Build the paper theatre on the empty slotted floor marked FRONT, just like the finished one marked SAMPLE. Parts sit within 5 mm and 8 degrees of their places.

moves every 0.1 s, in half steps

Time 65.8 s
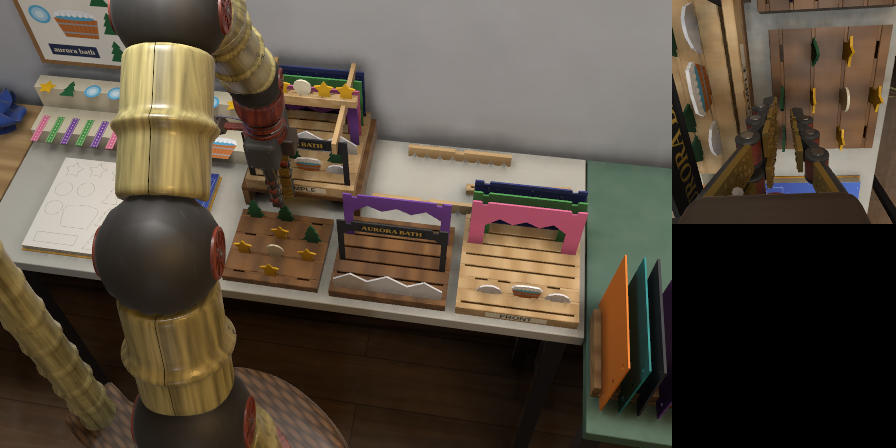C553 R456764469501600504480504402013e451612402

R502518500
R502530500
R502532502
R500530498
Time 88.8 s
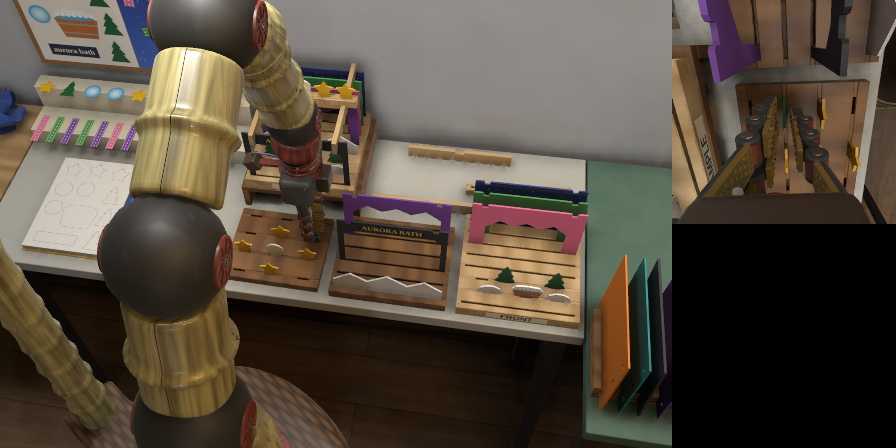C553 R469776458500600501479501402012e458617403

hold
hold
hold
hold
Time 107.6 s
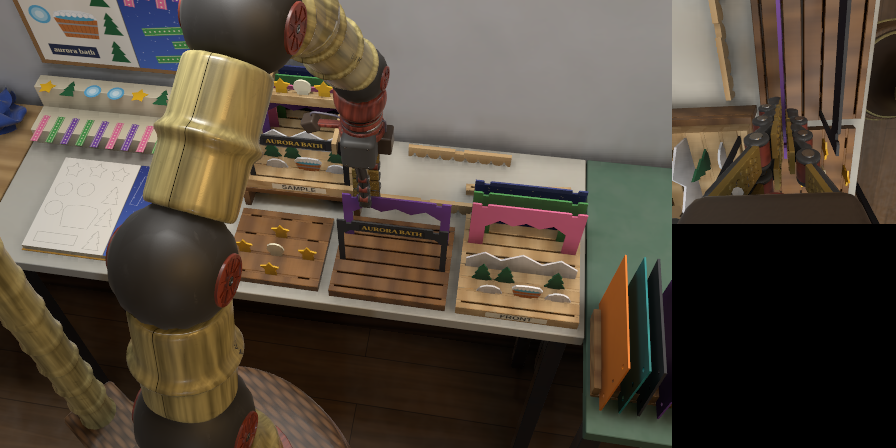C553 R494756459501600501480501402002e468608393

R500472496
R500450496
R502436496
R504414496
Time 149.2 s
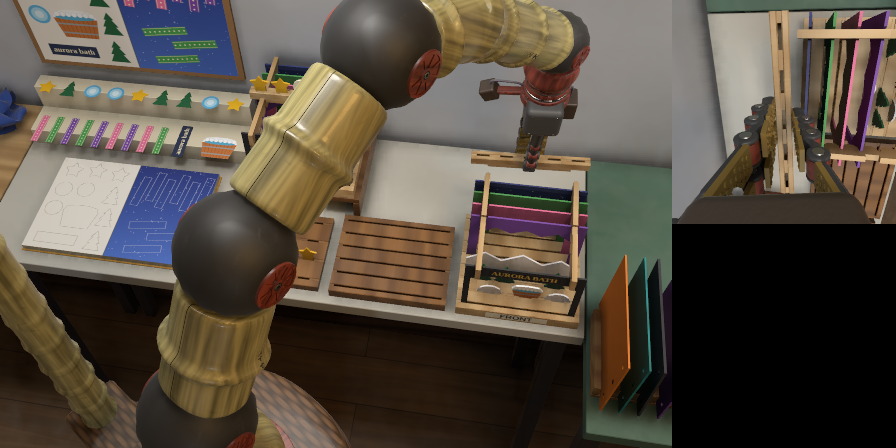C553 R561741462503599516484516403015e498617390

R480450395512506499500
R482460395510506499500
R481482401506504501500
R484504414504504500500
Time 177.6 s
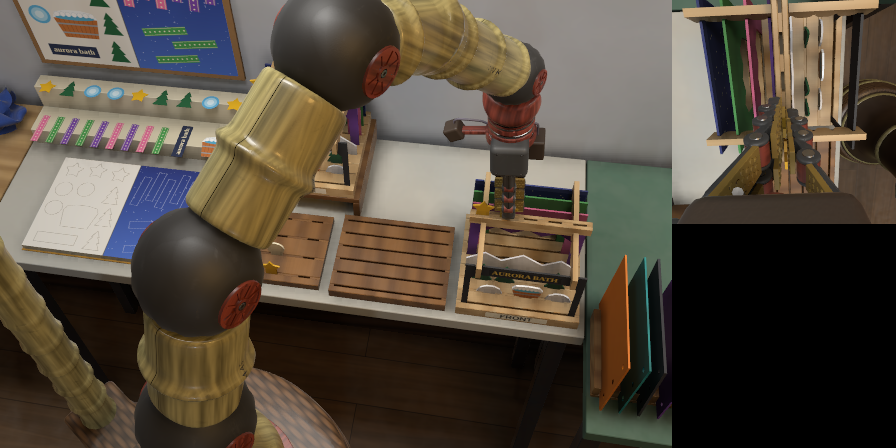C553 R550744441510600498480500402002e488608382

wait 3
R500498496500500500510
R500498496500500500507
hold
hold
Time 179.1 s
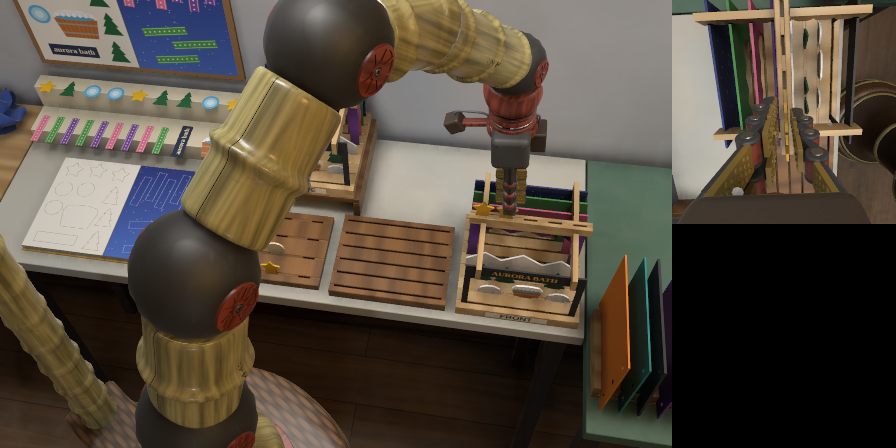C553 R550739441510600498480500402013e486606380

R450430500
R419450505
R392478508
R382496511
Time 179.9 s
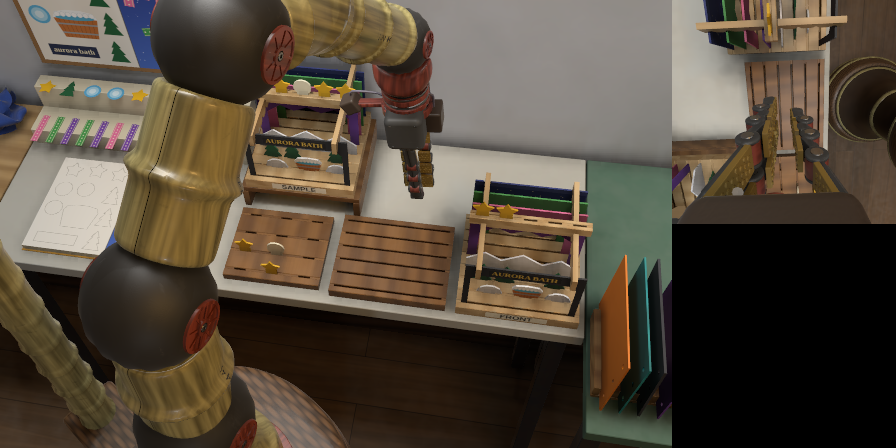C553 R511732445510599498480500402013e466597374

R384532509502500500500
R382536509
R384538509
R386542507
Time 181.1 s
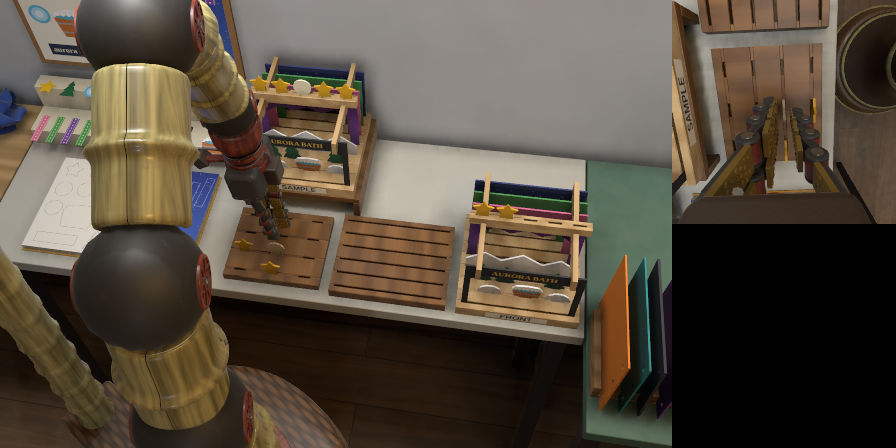C553 R454765451511599498480500402013e446610393

R494522497
hold
hold
hold
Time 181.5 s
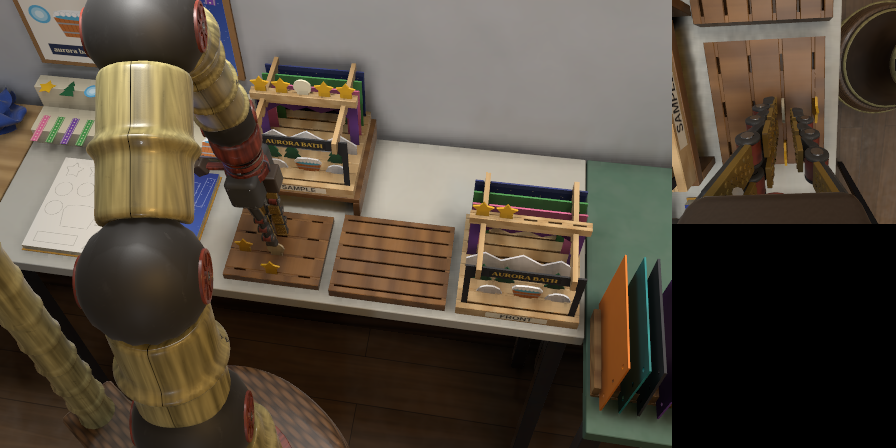C553 R453768451510599499480501402013e446611394

R502506500
R502518500
R502534500
R500540498
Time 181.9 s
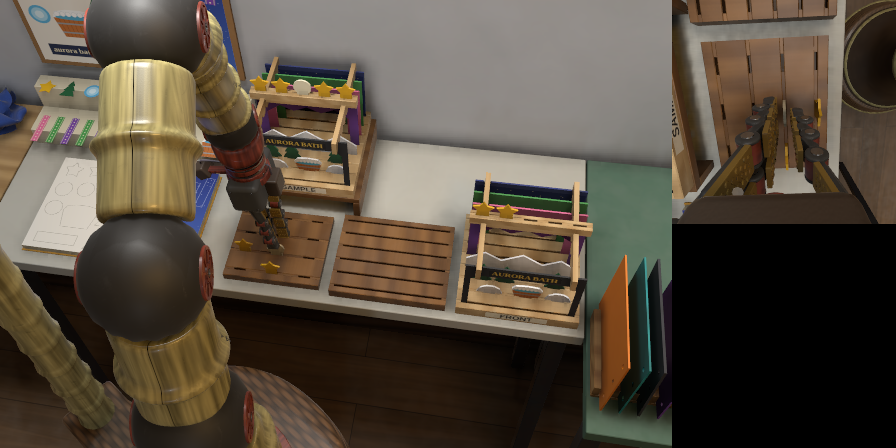C553 R454772452510599499480501402013e446614397

R500534496
R500520496502500500487
R500508498
R498502498
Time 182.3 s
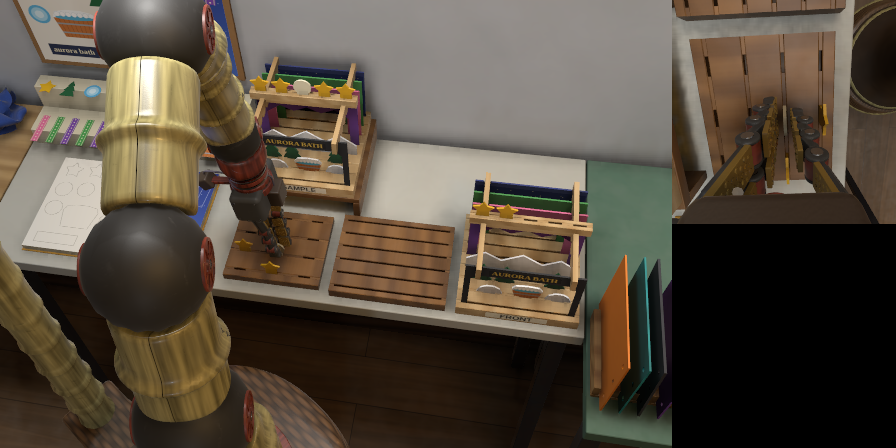C553 R454777452510599499480501402013e446617400

hold
R500498498
hold
hold
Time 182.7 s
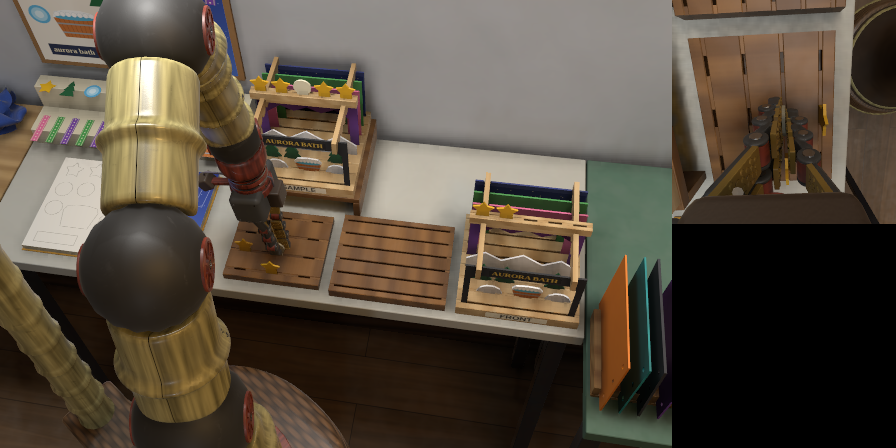C553 R454778452510599499480501402003e446617401

hold
hold
R500484498
R500470498
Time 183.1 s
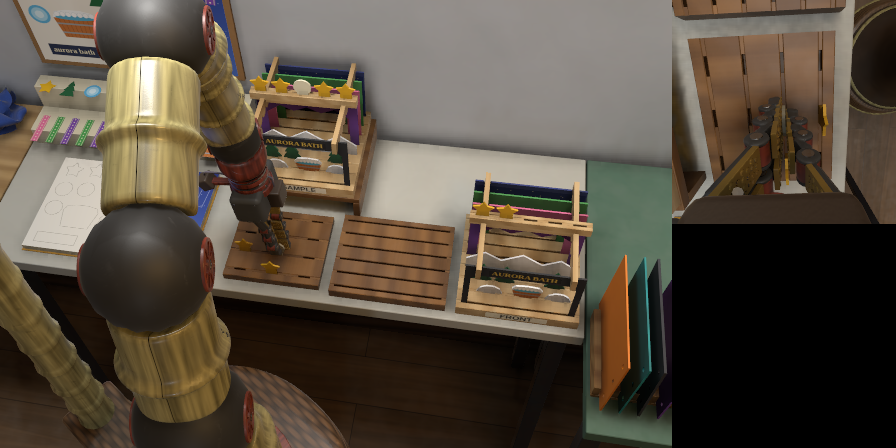C553 R454777452510599499480501402002e446617400

R504452498
R511440495
R533424494
R557416490
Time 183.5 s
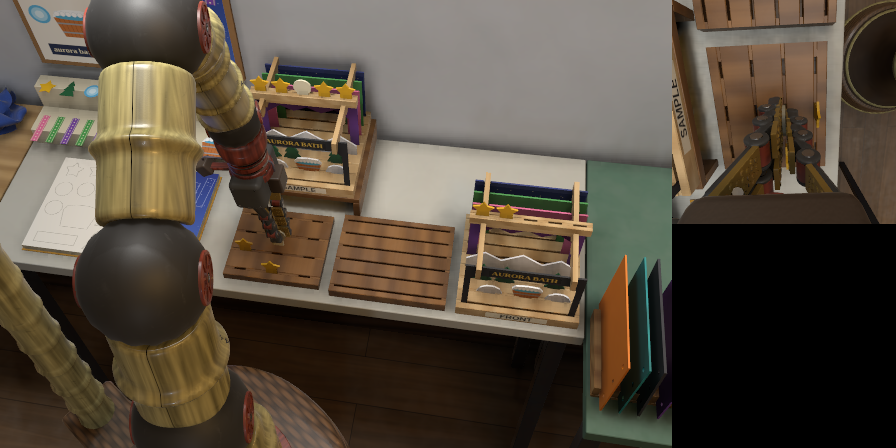C553 R456766451510599500480502402002e447610393

R580418489498500502500
R592426488500500502500
R598436487500500504500
R600442485500500504500
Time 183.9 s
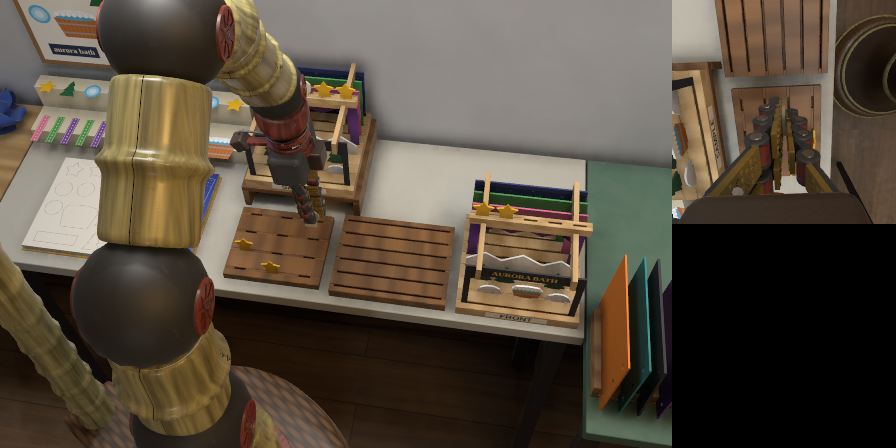C553 R473752449507600500480502402002e455602383

R604448488500500504500
R606452486500500504500
R608456486499500506500
R608458484501500506500
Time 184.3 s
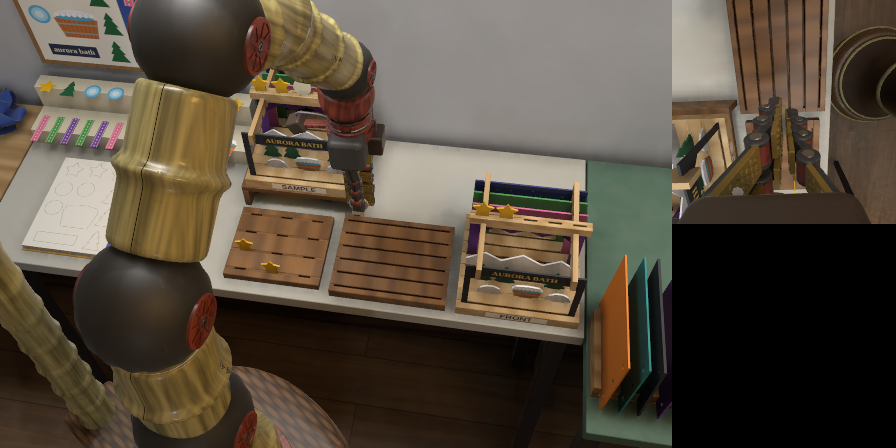C553 R494742447503600500480501402002e463599377

R608460486501500506500
R608460486501500506500
R608460486501500506500
R610462484501500506500
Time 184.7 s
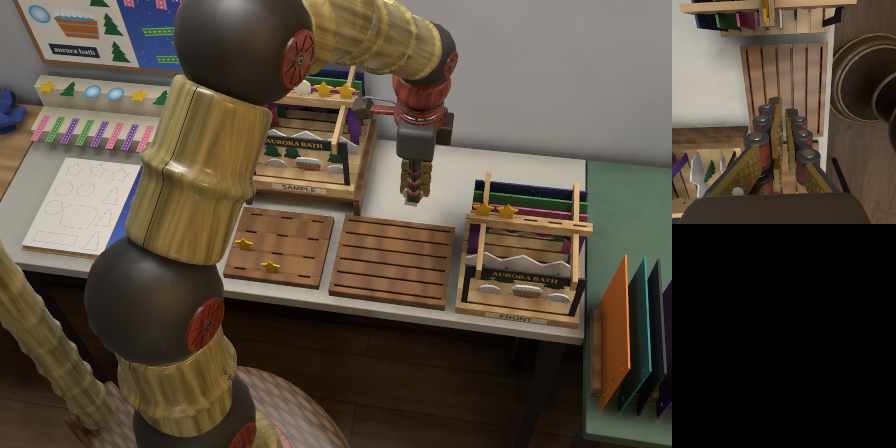C553 R516735444497600502480501402002e472599375

R610464484501500506500
R610468484501500506500
R612474485499500506500
R612482485500500504500
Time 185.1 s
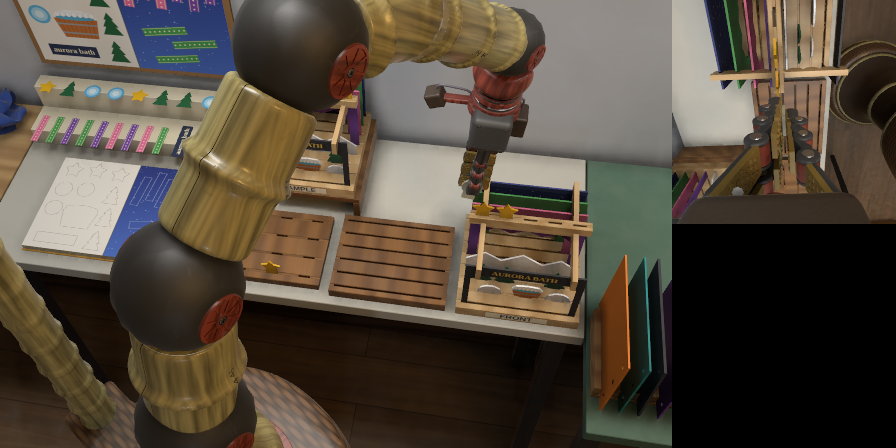C553 R538728442492600503480501402002e483602375

R608498486500500502500
R600516487502500500500
R574536488
R547544491
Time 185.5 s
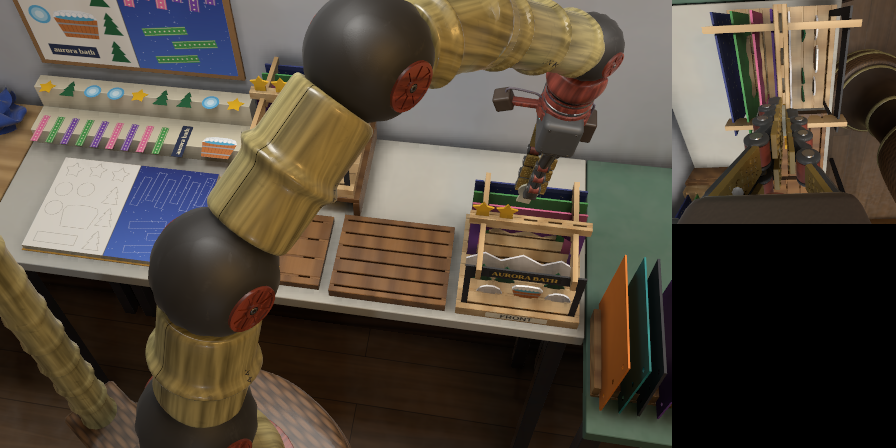C553 R558731439490599503480501402002e496608378

R519540494500500498500
R506526499
R498512498
hold
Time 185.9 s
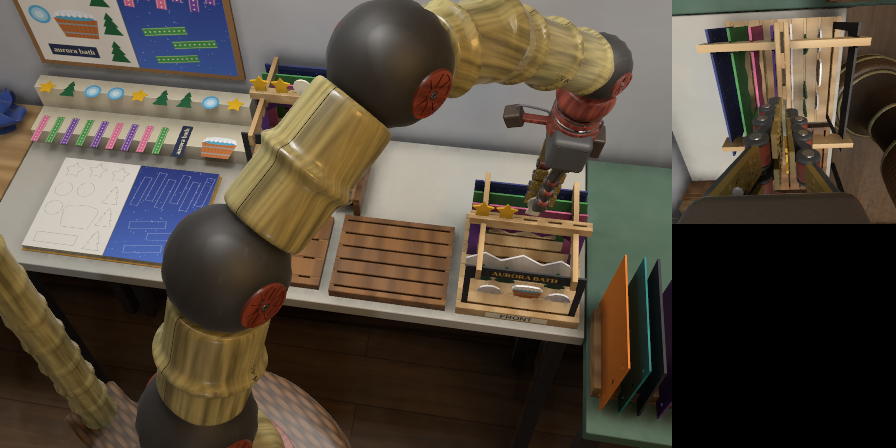C553 R561738439490599503480501402002e499612380

hold
R498506498
R498516498
R498518498
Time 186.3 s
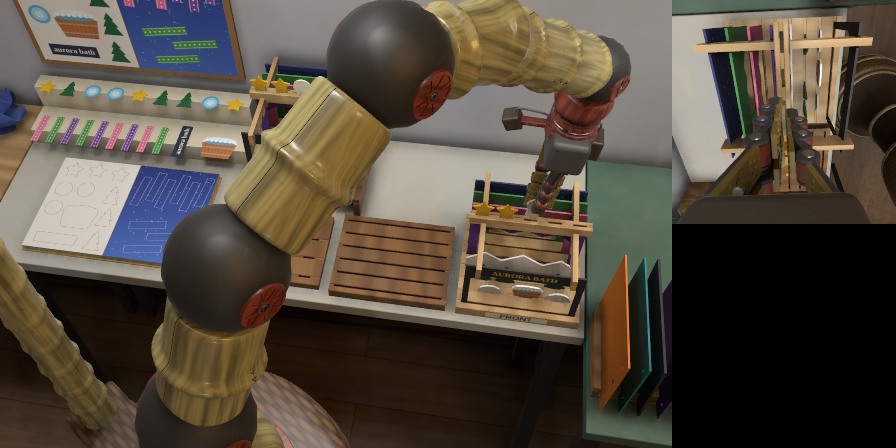C553 R561740439490599503480501402002e500612380

R498512498
R500504498
R502500496
R502496496498500496500
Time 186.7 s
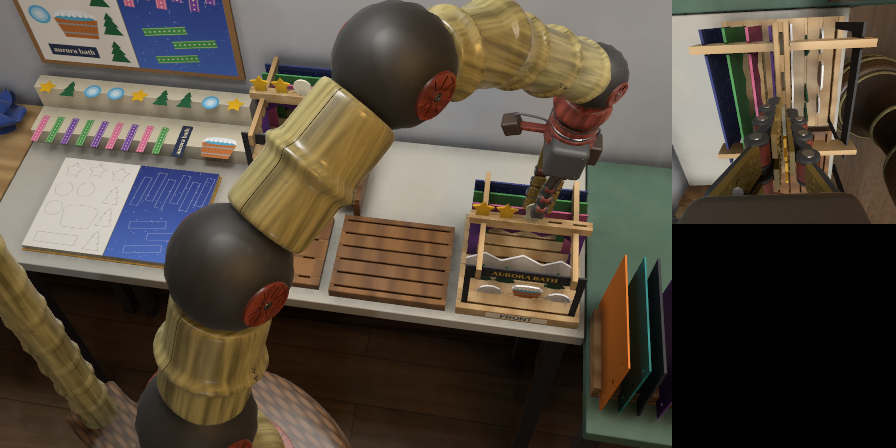C553 R561742439490599503480501402002e500613381

R498498498499500490500
R492498499498500482500
R492500499495500477500
R490500501495500477500
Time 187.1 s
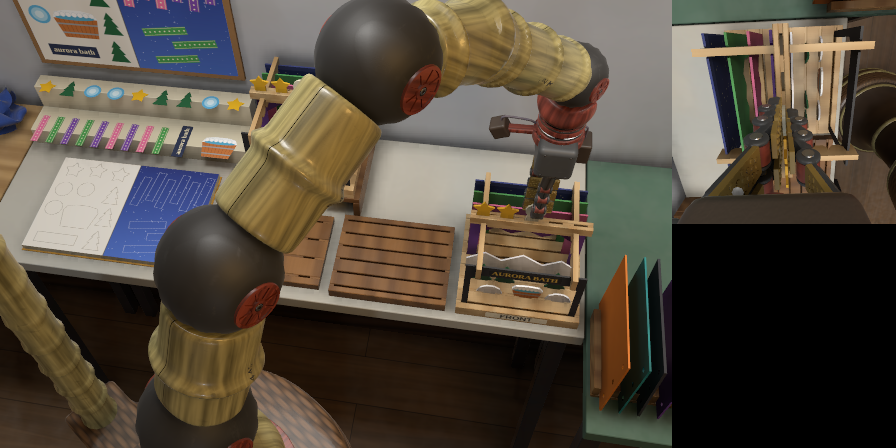C553 R561742439499600502480501402002e496611381

R492506501496500479500
R494508499
R498506498499500494500
R498502496
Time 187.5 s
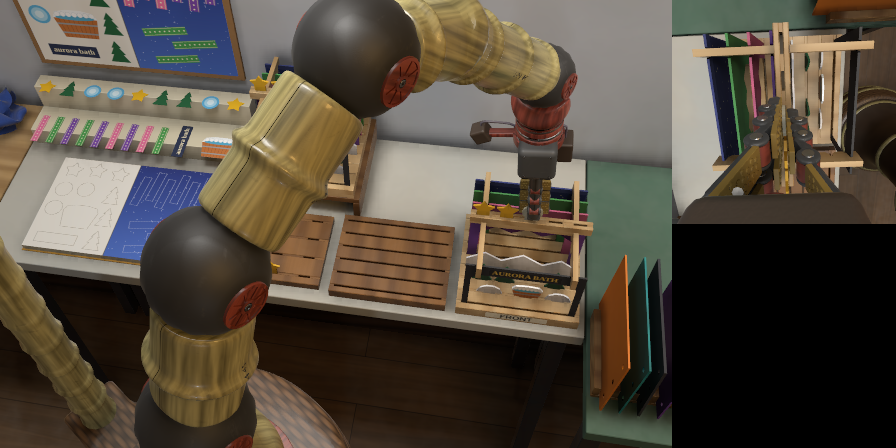C553 R559744439510599499480501402002e493610382

R498500496
hold
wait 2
R500498498500500500510
R500498498500500500507
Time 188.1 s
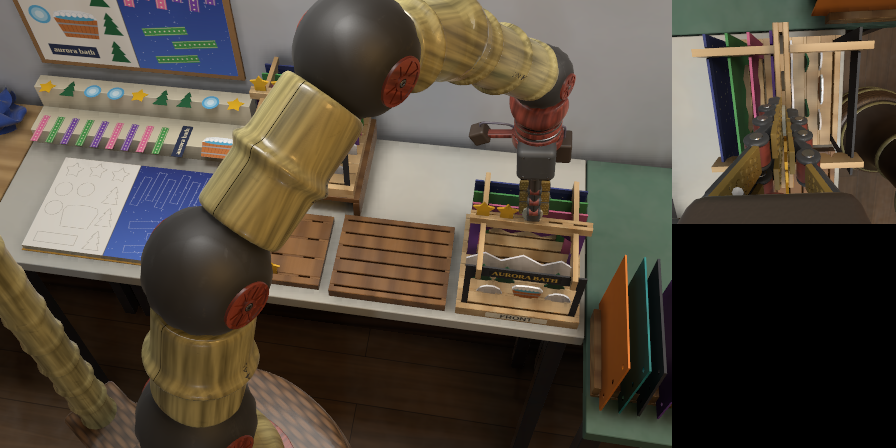C553 R559744439511599499480501402002e492610382

hold
hold
hold
hold
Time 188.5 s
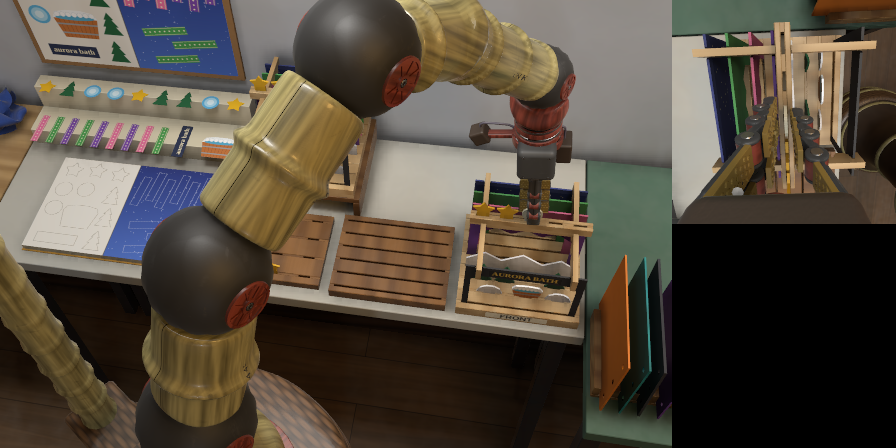C553 R559744439511599498480501402013e493610382

R498492498
R498476498
R496454498
R486434498
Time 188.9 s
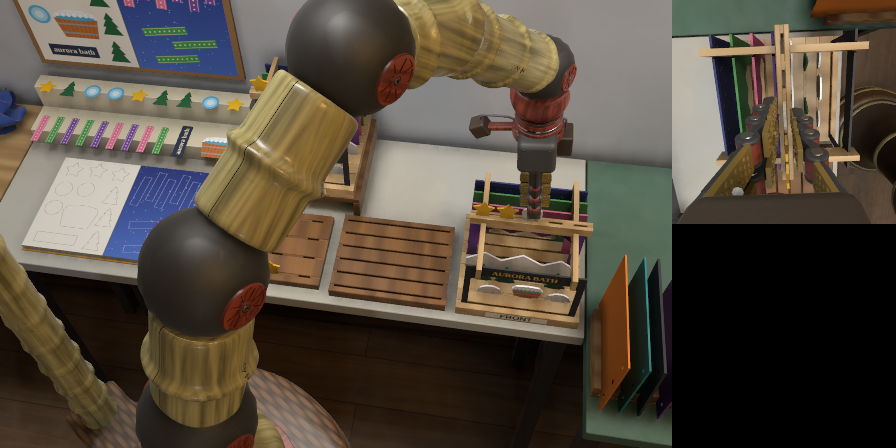C553 R559739439511599499480501402013e491609380

R468428500502500502500
R437438505
R409458508502500504500
R388482509499500508500
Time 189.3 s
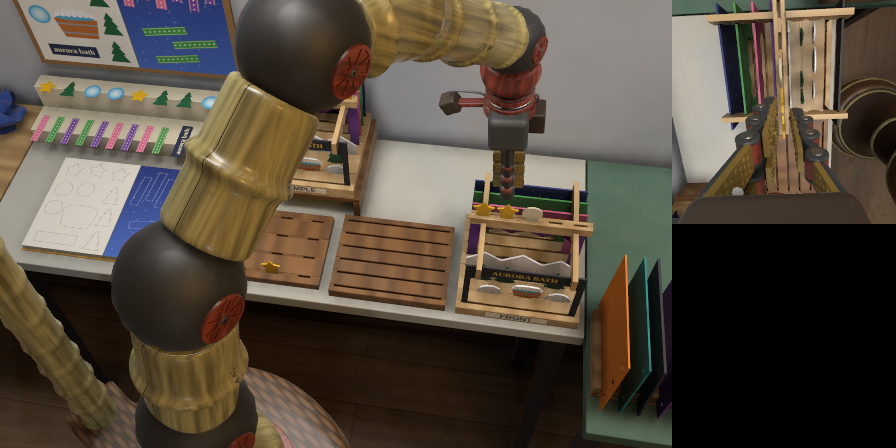C553 R545728441509600500480502402013e482602376

R384494511501500510500
R382506513501500512500
R382512511502500514500
R382516511504500517500
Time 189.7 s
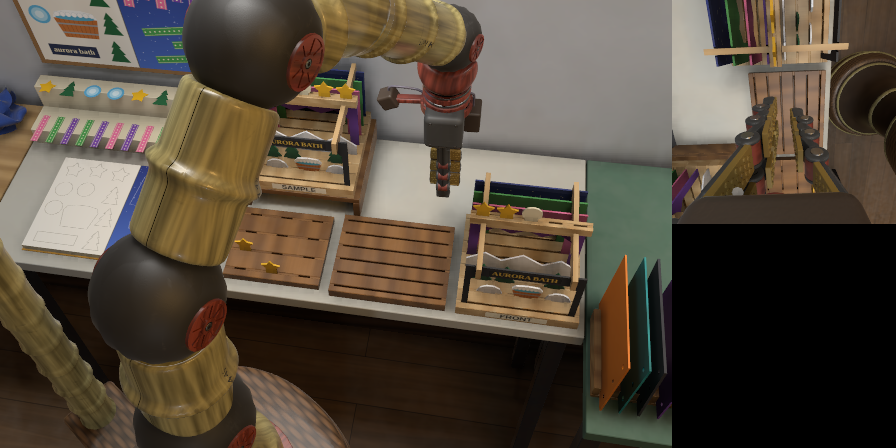C553 R521730444502600500480501402013e473598374

R384520511504500517500
R384522511504500519500
R382524511504500519500
R384526511504500519500
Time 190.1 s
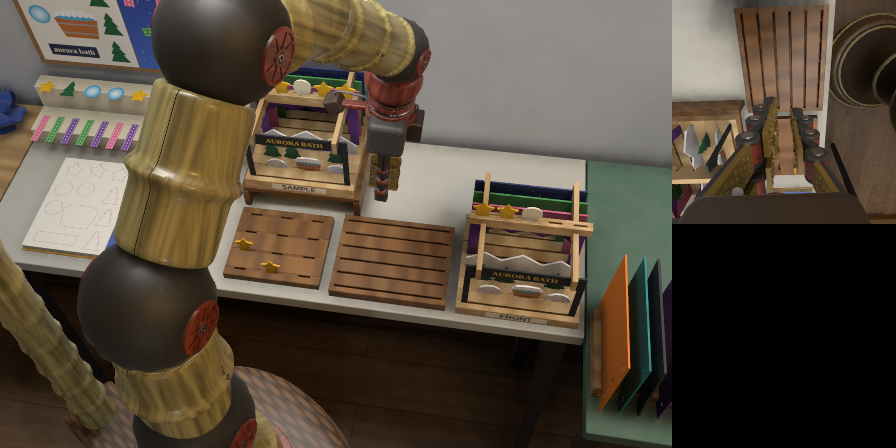C553 R498735447491600503481501402013e467598374

R384528511504500519500
R386530511504500519500
R386532511504500519500
R386536509504500517500
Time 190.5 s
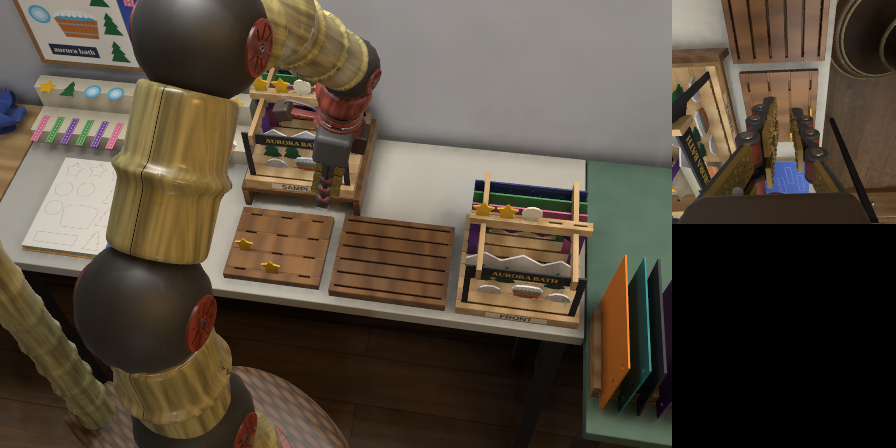C553 R475741450480598505481501402013e462599377

R388538509502500514500
R390542510503500512500
R394548510503500510500
R400558509503500508500
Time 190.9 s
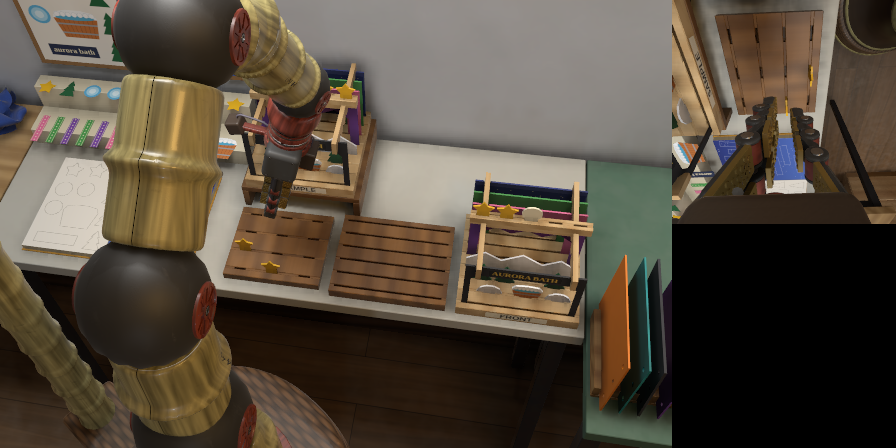C553 R454751453474596505481500402013e457602383

R409566508503500506500
R431566506
R453562503
R478546501
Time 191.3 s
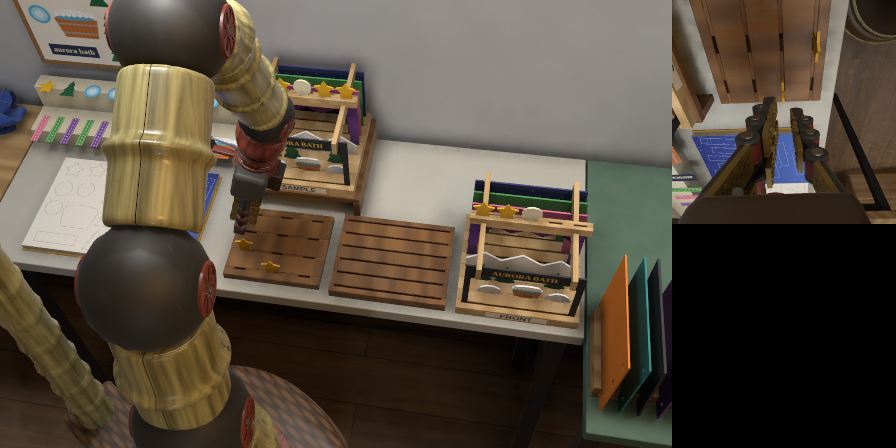C553 R441764454472596506481500402013e453609391

R492530499
R500512498502502502500
hold
hold
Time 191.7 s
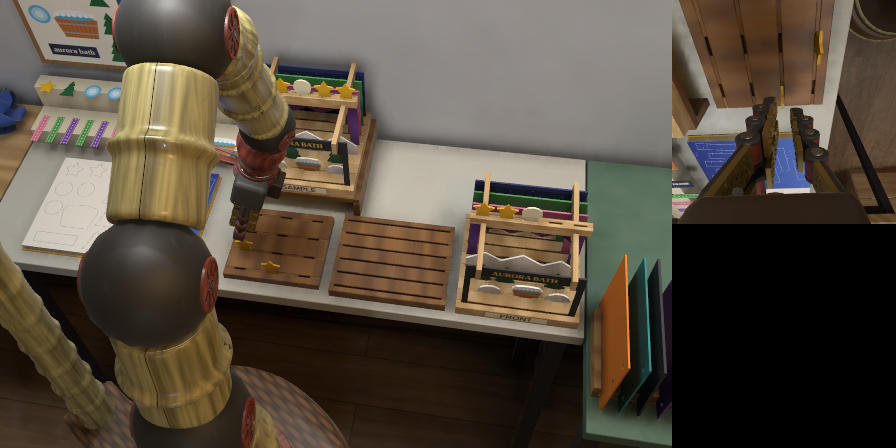C553 R440767454471596507480501402013e453612394

hold
R500506500
R500516500
R500528500
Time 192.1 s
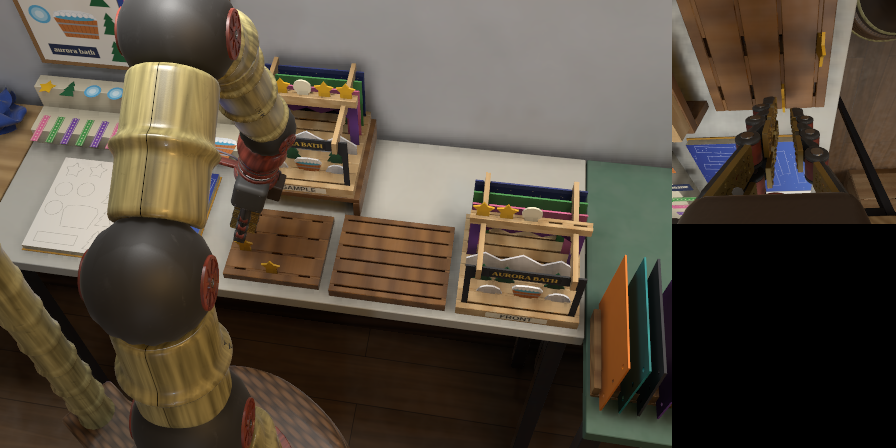C553 R440769455471596506480501402013e453613395

R500534500
R500534496
R500528496
R502516498
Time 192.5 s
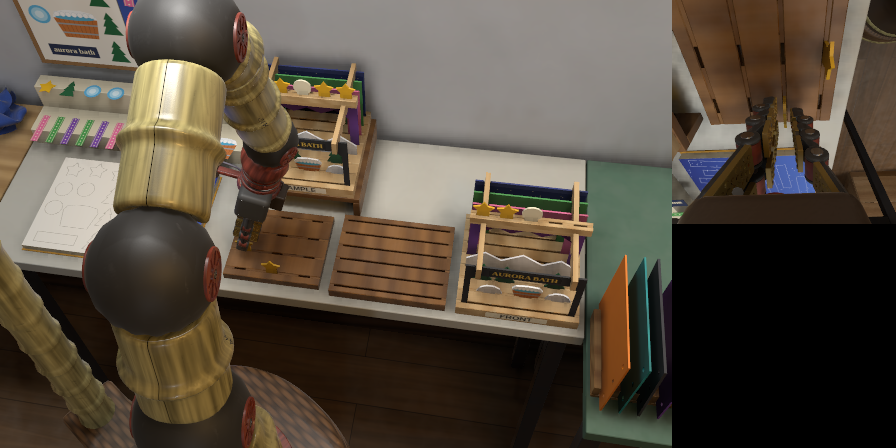C553 R441776455471596506480501402013e454618399

R500512498500500500487
R500506496
R500502498
R500498498
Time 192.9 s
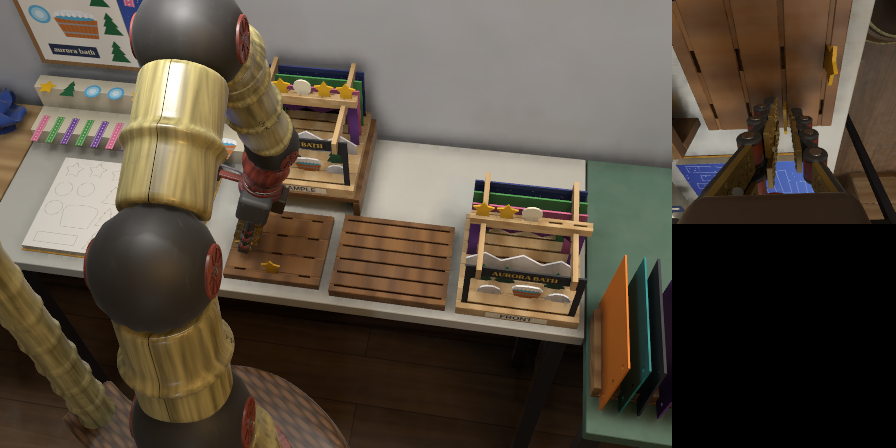C553 R441778455471596506480500402011e454619401

hold
hold
hold
hold
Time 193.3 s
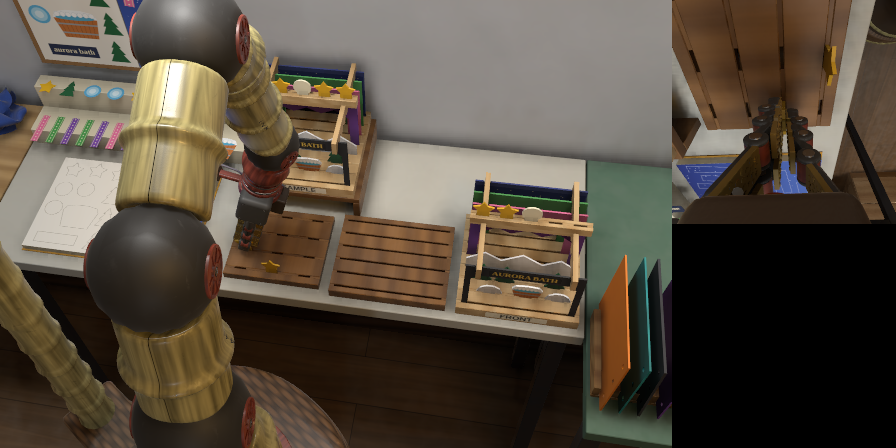C553 R441778455471596506480500402003e454619401

hold
R500486496
R500470496
R504452496
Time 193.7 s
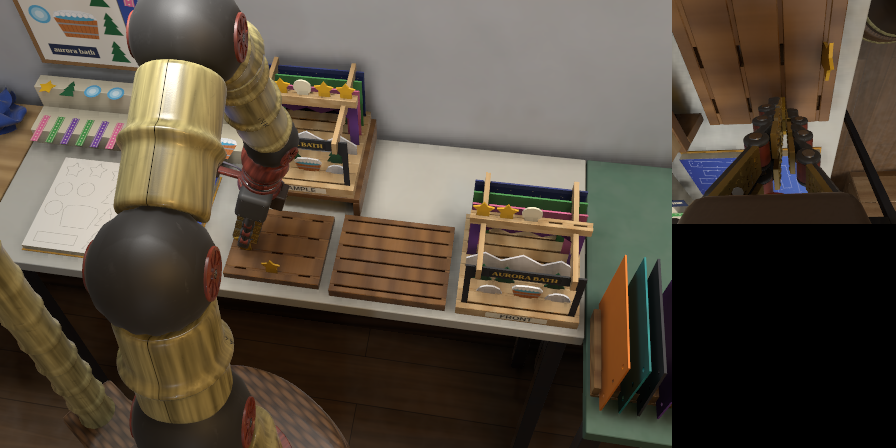C553 R441775455471596506480501402002e454618399

R513438495
R537424494
R562416489
R584420487500500502500
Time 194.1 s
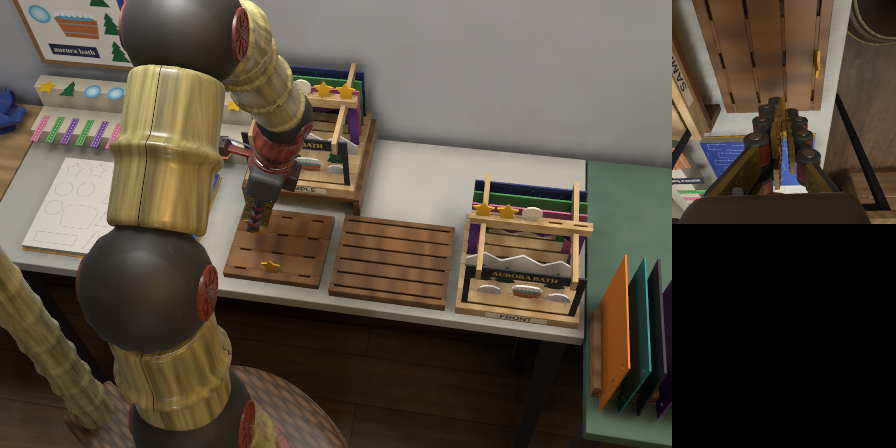C553 R449760453471595507480501402002e456609391

R596428485
R602438486500500502500
R604440486500500502500
R605446484500500504500
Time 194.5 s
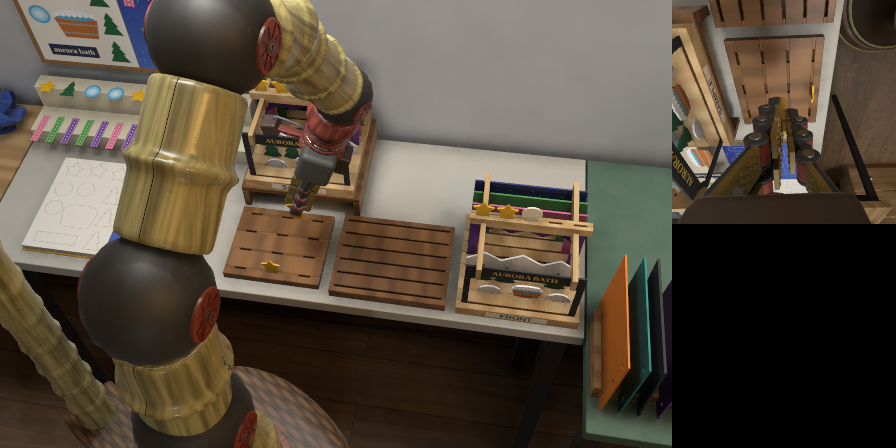C553 R469748451469595508480502402002e464603382

R608448484500498504500
R610452484500498504500
R610456484499500506500
R610458484499500506500
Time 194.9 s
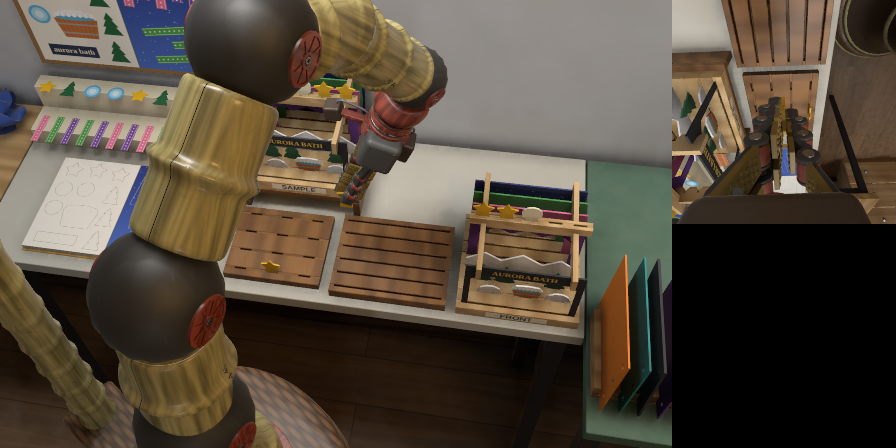C553 R491739448465593508480501402002e472602378

R613458483501500506500
R613458483501500506500
R613460483501500506500
R613464483499500506500
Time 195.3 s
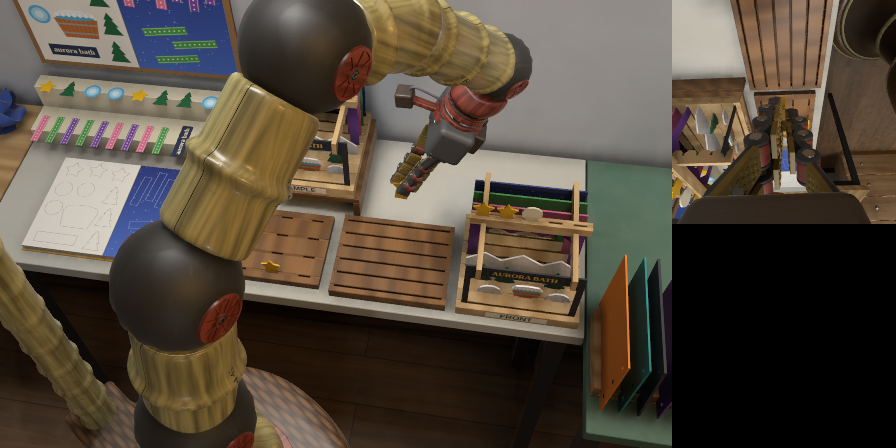C553 R510732445461591509480501402002e482603377

R613466483501500506500
R612470485501500506500
R615472483501500506500
R615478483
